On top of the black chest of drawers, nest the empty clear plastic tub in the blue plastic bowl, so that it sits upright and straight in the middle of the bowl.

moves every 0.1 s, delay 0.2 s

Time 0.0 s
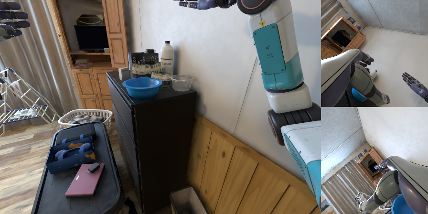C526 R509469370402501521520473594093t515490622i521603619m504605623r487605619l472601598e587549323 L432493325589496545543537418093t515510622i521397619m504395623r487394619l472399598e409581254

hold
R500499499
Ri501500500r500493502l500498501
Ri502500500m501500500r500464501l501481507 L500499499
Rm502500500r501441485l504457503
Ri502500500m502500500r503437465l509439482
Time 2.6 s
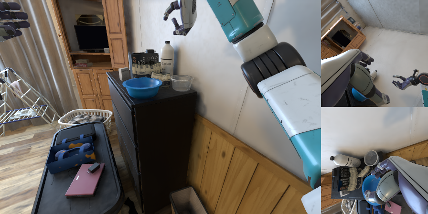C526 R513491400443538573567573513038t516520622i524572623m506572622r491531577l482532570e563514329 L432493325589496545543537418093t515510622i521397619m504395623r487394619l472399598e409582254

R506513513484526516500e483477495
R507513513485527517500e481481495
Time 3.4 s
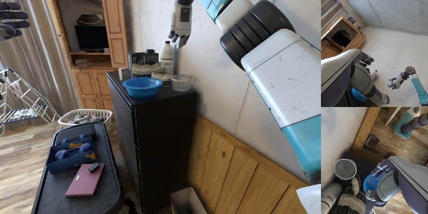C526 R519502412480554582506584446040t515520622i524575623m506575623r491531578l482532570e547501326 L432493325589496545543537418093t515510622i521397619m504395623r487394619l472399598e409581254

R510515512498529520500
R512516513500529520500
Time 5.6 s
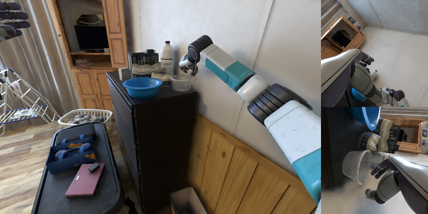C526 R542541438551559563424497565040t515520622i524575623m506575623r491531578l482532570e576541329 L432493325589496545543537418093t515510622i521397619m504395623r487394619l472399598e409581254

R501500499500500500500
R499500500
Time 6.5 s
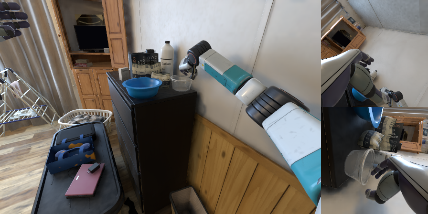C526 R542544440551558563424497565040t515520622i524575623m506575623r491531578l482532570e575542329 L432493325589496545543537418093t515510622i521397619m504395623r487394619l472399598e409582254

hold
R500499500
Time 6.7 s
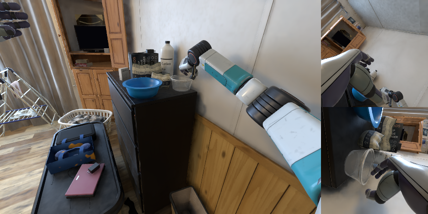C526 R543543440551558563424497565040t515520622i524575623m506575623r491531578l482532570e576542329 L432493325589496545543537418093t515510622i521397619m504395623r487394619l472399598e409582254

R500500500t500504500i500498500m500498500
R500505500t500507500i500495500m500494500
R501510501t500510500i500491500m500491500
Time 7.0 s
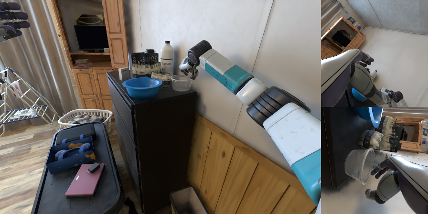C526 R543543440551558563424497565040t515520622i524575623m506575623r491531578l482532570e576542329 L432493325589496545543537418093t515510622i521397619m504395623r487394619l472399598e409582254

R501514501t500506500i500490500m500495500
R501515500t500505500i500495500m500495500
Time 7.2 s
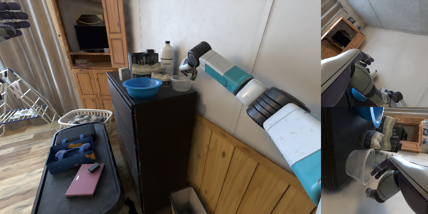C526 R543546440551558563424497565029t515526622i524570623m506570623r491531578l482532570e576543329 L432493325589496545543537418093t515510622i521397619m504395623r487394619l472399598e409582254

R500515500t500501500i500499500m500499500
R500512500t501510497i499496499m500494498r500500498l501500499
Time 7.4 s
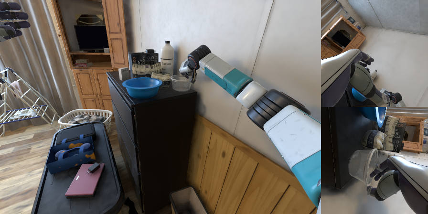C526 R543548440552558563424497565023t515528622i524565623m506567623r491531578l482532570e576544328 L432493325589496545543537418093t515510622i521397619m504395623r487394619l472399598e409581254

R500509500t500502500i500498500m500498500r500500499l500500501
R500505499t500506498i499497499m500497499l501500500
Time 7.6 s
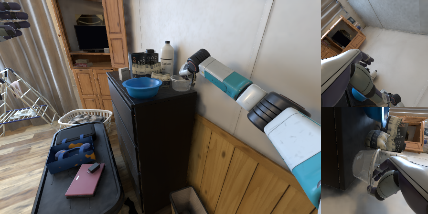C526 R543552440551558563424497565019t515531622i524565623m506565623r491531578l482532570e577546328 L432493325589496545543537418093t515510622i521397619m504395623r487394619l472399598e409581254

R500502499t501510497i499494499m500495499r500499496l501500497
Rt500501500i500499500m501500500r499500500l500501500
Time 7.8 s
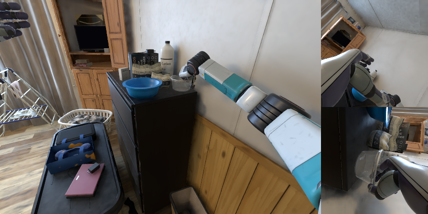C526 R543554440552558563424497565014t516534621i524563623m506563622r491531578l482532570e577547328 L432493325589496545543537418093t515510622i521397619m504395623r487394619l472399598e409582254

Rt499496502i501502501m500501501r500500501l500501501
Rt499492502
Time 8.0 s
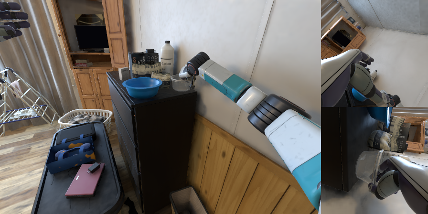C527 R543554440551558563424497565006t516539620i523560622m506561622r491531576l482532569e577547328 L432493325589496545543537418093t515510622i521397619m504395623r487394619l472399598e409581254

R500500501 L500500500
R501499500t500501500i500499500 L501499501
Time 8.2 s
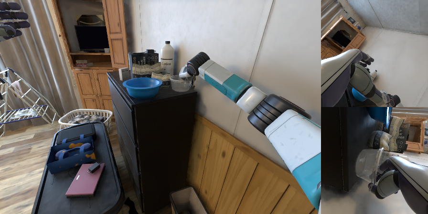C526 R543554440551558563424497565012t515535622i524562623m506562622r491531578l482532570e577547328 L432493325589496545543538418093t515510622i521397619m504395623r487394619l472399598e409582254

Rt500505500i500495499m500496500
Ri500494499m500495500
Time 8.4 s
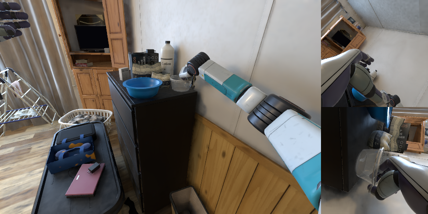C526 R543554440552558563424497565016t515532622i524563623m506563623r491531579l482533570e577547328 L432493325589496545543537418093t515510622i521397619m504395623r487394619l472399598e409581254

R499499500t500505500i500495499m500495500 L499500498
Rt500504500i500495499m500495500
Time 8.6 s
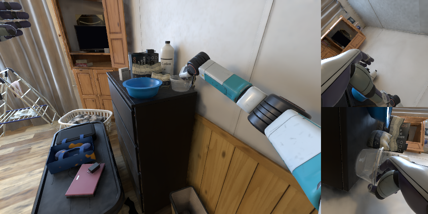C526 R543554440552558563424497565010t515535622i524560622m506561623r491531579l482533570e577547328 L432493325589496545543537418093t515510622i521397619m504395623r487394619l472399598e409581254

Rt500504500i500495499m500495500 L500500499
R500500499t500504500i500495499m500495500
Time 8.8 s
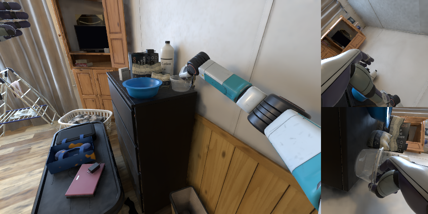C526 R543554440552558563424497565004t515538622i524556622m506557623r491531579l482533570e577547328 L432493325589496545543537418093t515510622i521397619m504395623r487394619l472399598e409581254

Rt500501499i499499499m500499499r500500499
Rt502514494i498494498m500495497r500499497l501499499
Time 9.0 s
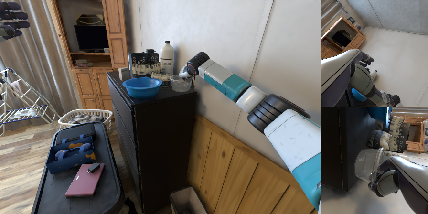C526 R543554440551558563424497565001t515539622i524555621m506555623r491531579l482533570e577547328 L432493325589496545543537418093t515510622i521397619m504395623r487394619l472399598e409581254

Rt504526486i497489495m499489493r500499496l501499496
Rt505531482i496485494m499486492r500499496l502499496
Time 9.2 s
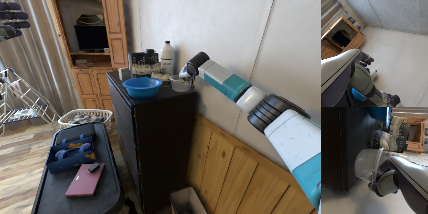C526 R543554440551558563424497565001t515538622i524554621m506555623r491531578l482533570e577547328 L432493325589496545543537418093t515510622i521397619m504395623r487394619l472399598e409582254

R500493500t504529483i496485494r500499496l502499496
R501483500i497484494r500499496l502500496
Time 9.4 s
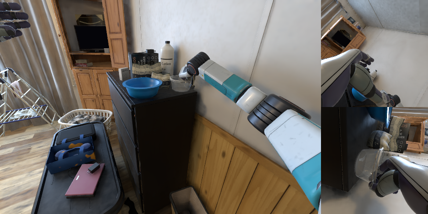C526 R543554440551558563424497565000t515541621i524554621m506554622r492531576l482532568e577547328 L432493325589496545543537418093t515510622i521397619m504395623r487394619l472399598e409582254

R500468498i499483493r500499496l501499496
R500456497i499485494r500499496l501499496 L500499499
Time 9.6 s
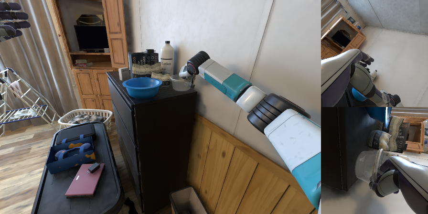C526 R543552440551558563424497565000t514541621i520554621m504553622r492530574l483531565e577547328 L432493325589496545543537418093t515510622i521397619m504395623r487394619l472399598e409582254

R498449495t506530483i496488495m501486492r500499496l500499496
R494449492500499500500
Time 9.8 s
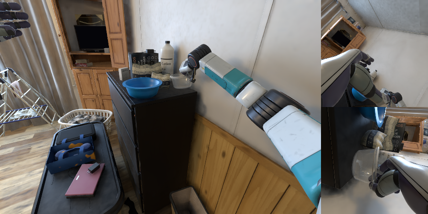C526 R543544440551558563424497565000t514540621i525552620m504553622r492529572l484531563e576544329 L432493325589496545543537418093t515510622i521397619m504395623r487394619l472399598e409582254

R482457487500497500500i494492497r500499496l500500498
R469470482500497500500t506531482i495491496r500499496l500501498
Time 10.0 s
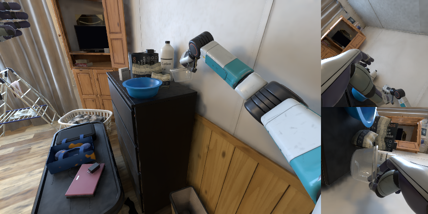C526 R542533439551558563424497565000t514540621i526550620m505554622r492529570l484530560e574539330 L432493325589496545543537418093t515510622i521397619m504395623r487394619l472399598e409581254

R458483480500496500500
R454494479500495500500i497488495r500500497
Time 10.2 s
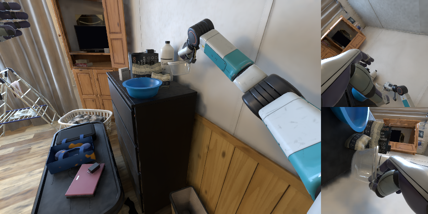C526 R538525436550558564422497563000t514540621i524551620m505554622r492528568l483530559e571535330 L432493325589496545543537418093t515510622i521397619m504395623r487394619l472399598e409581254

R453501480500495500500e489500503
R453506481500495500500
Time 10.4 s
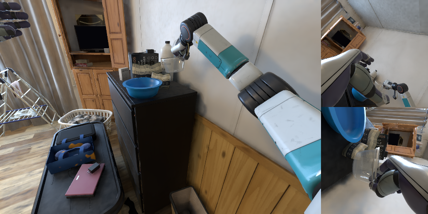C526 R528522431547558566420497560000t514541621i524552620m505554622r492528566l483531557e569534331 L432493325589496545543537418093t515510622i521397619m504395623r487394619l472399598e409581254

R452508482500495501500t506530483r500501497l501500500
R452511482500495501500
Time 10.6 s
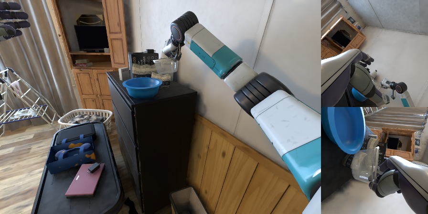C526 R515523426544558568417497556000t514540621i526551620m505554622r492528566l483531557e565535332 L432493325589496545543537418093t515510622i521397619m504395623r487394619l472399598e409581254

R456514484500495500500
R461516487500496500500
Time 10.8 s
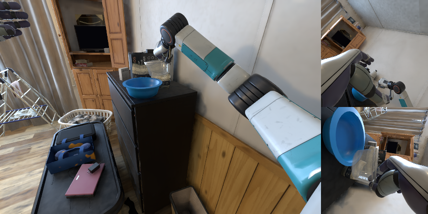C526 R507525423542558569416496554000t514540621i526551620m505554622r492528565l483531557e563535332 L432493325589496545543537418093t515510622i521397619m504395623r487394619l472399598e409581254

R470514491
R480512495500498500500
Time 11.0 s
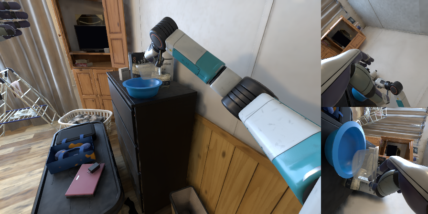C526 R496529419539558571414496551000t514540621i526551620m505554622r492529565l483531556e557538333 L432493325589496545543537418093t515510622i521397619m504395623r487394619l472399598e409581254

R490507497
R497502499i494487494
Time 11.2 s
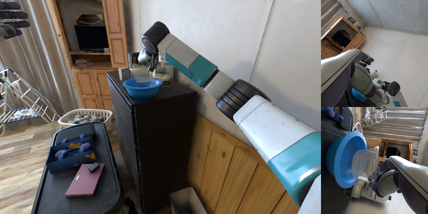C526 R492531418539558571413496550000t514540621i526551620m505554622r492529565l483531556e556539333 L432493325589496545543537418093t515510622i521397619m504395623r487394619l472399598e409581254

hold
R500500499
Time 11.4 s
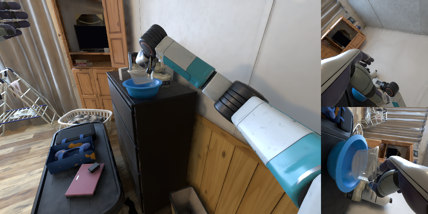C526 R490533418538558572413496549000t514540621i526551620m505554622r492529565l483531556e554540334 L432493325589496545543537418093t515510622i521397619m504395623r487394619l472399598e409581254

R499500500
hold
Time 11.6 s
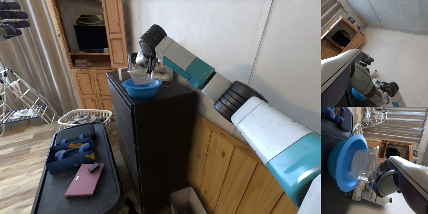C526 R490533418538558572413496549000t514540621i526551620m505554622r492529565l483531556e554540334 L432493325589496545543537418093t515510622i521397619m504395623r487394619l472399598e409581254

hold
R500501500500500501500
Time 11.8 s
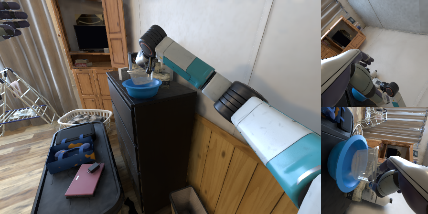C526 R489533418538558572413496549000t514540621i526551620m505554622r492529564l483531556e554540334 L432493325589496545543537418093t515510622i521397619m504395623r487394619l472399598e409581254

R501505502501500502500
R502512504502501504500
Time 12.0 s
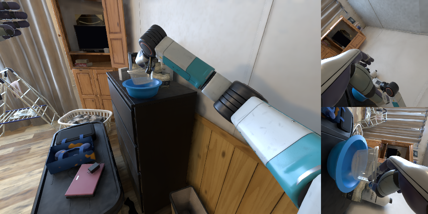C526 R489533418538558572413496549000t514540621i526551620m505554622r492529564l483531556e554540334 L432493325589496545543537418093t515510622i521397619m504395623r487394619l472399598e409581254

R502519505503501507500
R501523504504500508500
